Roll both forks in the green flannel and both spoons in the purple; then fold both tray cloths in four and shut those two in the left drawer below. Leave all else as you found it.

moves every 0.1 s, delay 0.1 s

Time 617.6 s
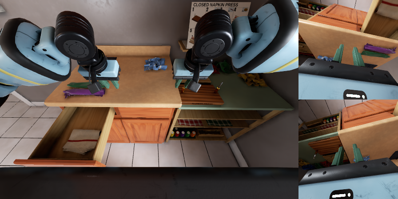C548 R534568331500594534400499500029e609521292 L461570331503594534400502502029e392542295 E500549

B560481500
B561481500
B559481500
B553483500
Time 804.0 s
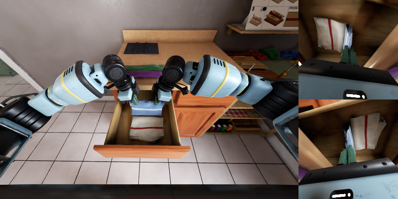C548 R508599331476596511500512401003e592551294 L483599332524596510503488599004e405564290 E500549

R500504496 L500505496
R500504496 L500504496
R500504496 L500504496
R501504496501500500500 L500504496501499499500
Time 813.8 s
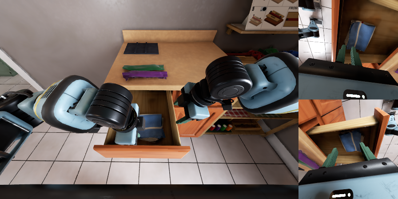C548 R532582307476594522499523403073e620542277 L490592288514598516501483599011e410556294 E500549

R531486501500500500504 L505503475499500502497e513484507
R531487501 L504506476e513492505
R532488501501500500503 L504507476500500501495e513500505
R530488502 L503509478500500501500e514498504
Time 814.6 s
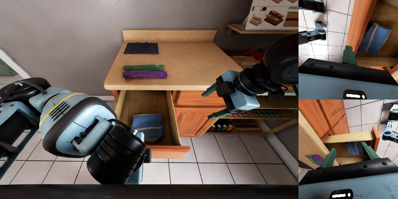C548 R556572308475594524499525403080e636539258 L493602271510598517501483598000e421553297 E500549

R514495500501500500500 L500526498502500500500
R511496500 L500522500502500500500
R507498500 L500516500
R504499500 L500509500
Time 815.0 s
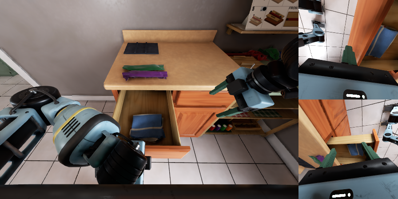C548 R561570308475594525499526403080e638538253 L493612270510597520501480598000e421559296 E500549

hold
hold
hold
L500500502501500500500
L500500505502500500500
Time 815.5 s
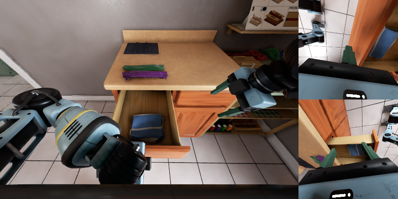C548 R562570308475594525499526403080e638538253 L493612270510597520501480598000e421560296 E500549

L500500507504500499500
L500500509505500499500
L500500511505500500500
L500501514505500500500
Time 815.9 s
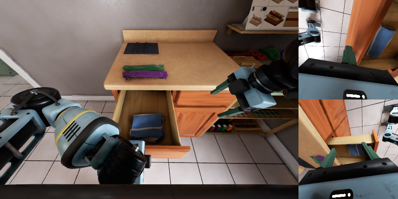C548 R562570308475594525499526403080e638538253 L493613274511596527501473596000e420559296 E500549

L501501517507500499500
L501501521508500499500
R500501501 L501501523508500499500
L501501525509500499500
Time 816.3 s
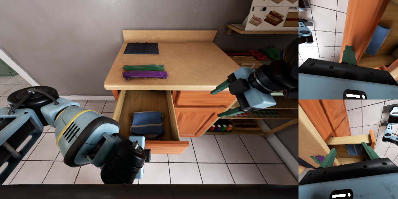C548 R562570308475594525499526403080e638538253 L493613282512592536501463593000e419558296 E500549

L501501526509500498500
L501501526508501498500
L501501526508501499500
L501501526509500499500e496495500
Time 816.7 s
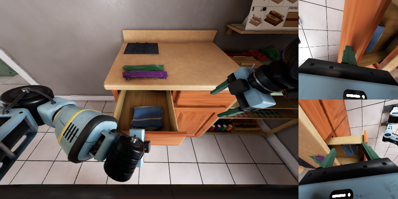C548 R562570308475594525499526403080e638539253 L493613292514587548501452588000e416556296 E500549

L501501526509500499500e496495500
L501501526510501499500e496496500
L501501527510501499500
L501501527510500499500
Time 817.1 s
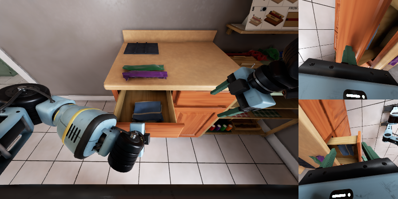C548 R562570308475594525499526403080e638538253 L493614303515579559501440580000e414555296 E500549

L501501527510500498500
L501501527511501498500
L501500527511501499500
L501500527510501499500
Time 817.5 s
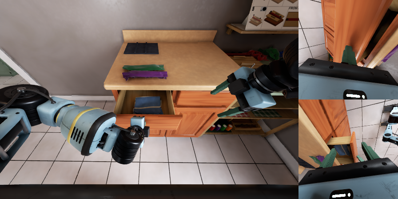C548 R562570308475594525499526403080e638538253 L493614314517568571500428569000e413556295 E500549

L501500526510501499500e500499500
L501500526510501499500
L501500525510500499500
L502500525509500499500
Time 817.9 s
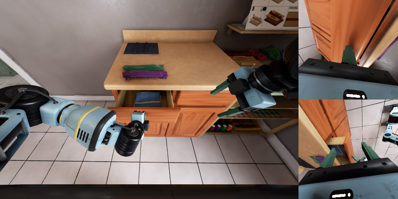C548 R562570308475594525499526403080e638538253 L493614325518557580500418558000e412556295 E500549

L502499524509500500500
L502499523509501500500
L502499523509501499500e503500501
L501500523508501499500
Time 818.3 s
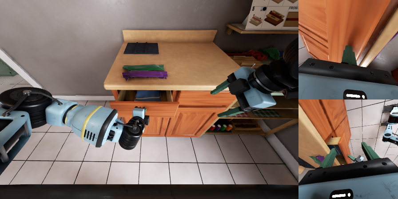C548 R562570308475594525499526403080e638538253 L493614335519545587500411546000e413558295 E500549

L501500523508501500500
L501499523509500500500
L502499521509500499500
L502499519508500499500
